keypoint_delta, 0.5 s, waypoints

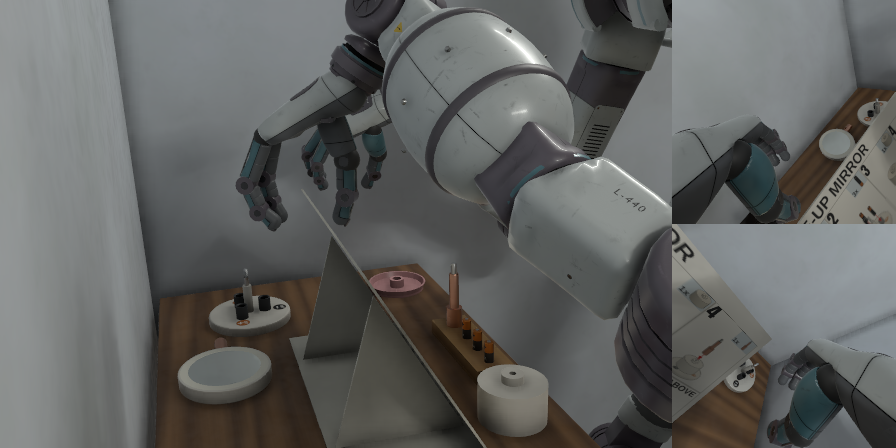R -4 292 1221, -15 89 43, -99 -14 -7, 59, tips 22 17 153, 34 94 155, 9 97 155. L -49 235 824, 0 100 0, 99 0 -13, 58, tips 22 -17 153, 34 -94 155, 9 -97 155. Base. Camera 551, -2 29 96, 100 6 0

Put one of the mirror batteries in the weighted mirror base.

R558538417463488513531501509t500519500i500484500m500482500 L500500500481500503520500498t500488499i499512500m500513500 B500500500
